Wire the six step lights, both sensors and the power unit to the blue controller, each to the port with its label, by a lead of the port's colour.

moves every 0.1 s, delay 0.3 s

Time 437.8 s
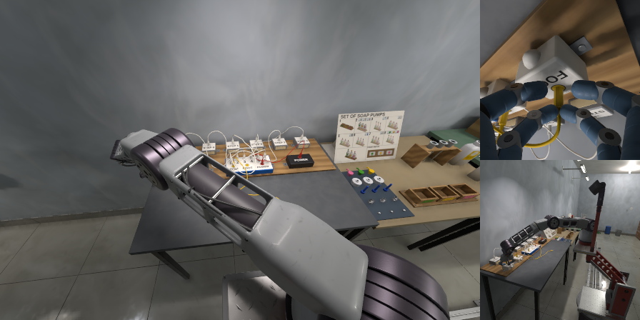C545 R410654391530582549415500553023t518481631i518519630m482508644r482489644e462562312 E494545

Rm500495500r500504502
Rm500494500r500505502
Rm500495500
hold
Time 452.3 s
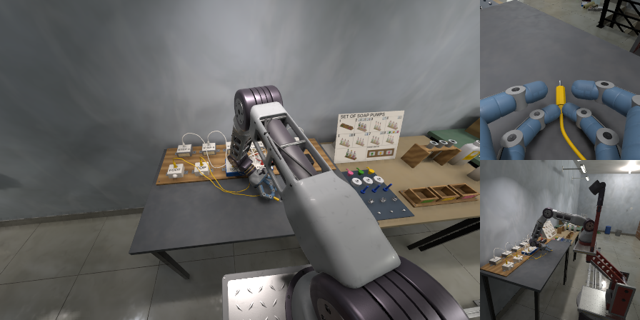C545 R543667356570550449441500419023t518481631i518519630m482509648r482493645e514552348 E494545

Rm499492497
Rm499492497
Rm499492497
Rm499492497
R494498501m499493497r499510495
R488491503m499493497
R481481506m498493497r499510496
R477476507m498493496r499509496
R479478506m498493496r499508497
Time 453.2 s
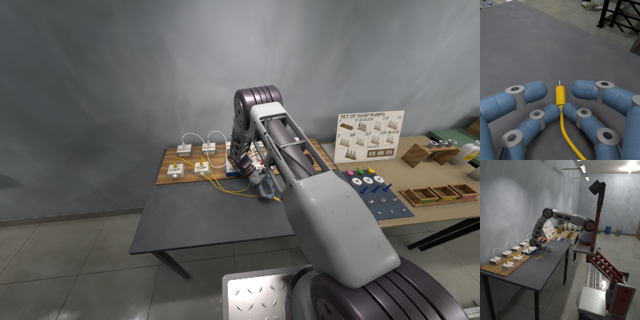C545 R541666357570550449441500419023t518481631i518519630m482510648r482493645e513550347 E494545

R484483506m498493496r499507497
R491490503m498493496r499506497
Rm498493496r499506497
hold
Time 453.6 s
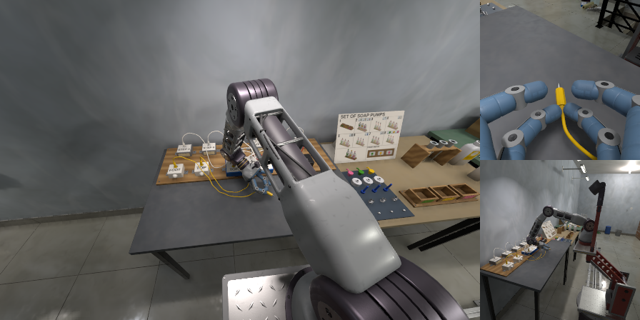C545 R532657359570550449441500419023t518481631i518519630m482511647r482494644e509545344 E494545

hold
R503496503504497500500
R507492507509495499500
R509488509513492500500
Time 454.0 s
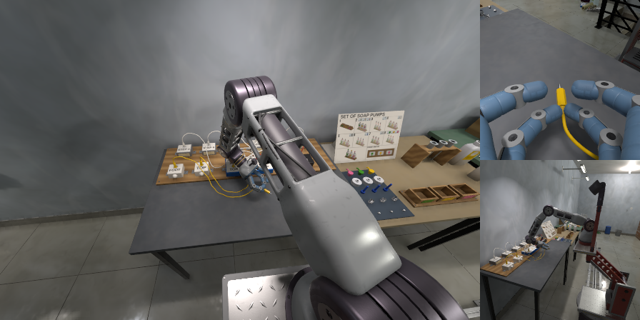C545 R531655360570550449441500419023t518481631i518519630m482512647r482495644e508545344 E494545

R510486512514490501500
R509484512515489501500
R508486513516490502500
R505486513515490504500
